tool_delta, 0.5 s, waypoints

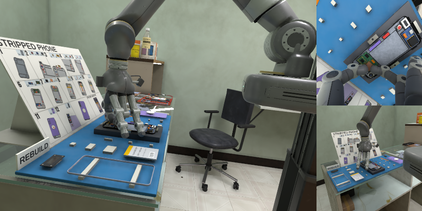R -125 206 622, -1 100 0, 62 0 -78, 4, tips 0 -15 157, 30 116 165, 0 13 159, -30 125 157. Base. Camera 240, 2 21 98, 100 -10 0

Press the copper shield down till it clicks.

R500501512500500500499t500500501i500506495m500499501r500492506 B500500500
